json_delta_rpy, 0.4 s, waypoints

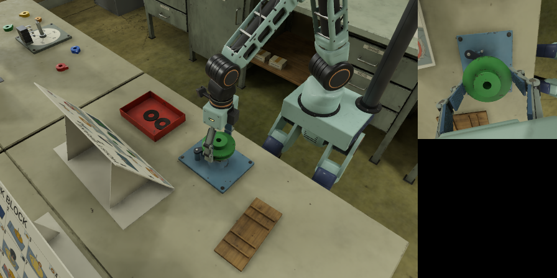R 436 -120 90, 0 -1 -100, -98 -18 0, 100. Base. Camera 933 298 835, -49 -46 -74, -68 73 0

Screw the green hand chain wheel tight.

{"arm": {"position": {"x": 0.3, "y": 0.0, "z": -0.3}, "rotation": {"roll": 0.8, "pitch": 0.0, "yaw": -48.1}, "grip": 0.61}, "base": {"forward": -0.4, "left": -0.2, "turn_left": 0.0}}
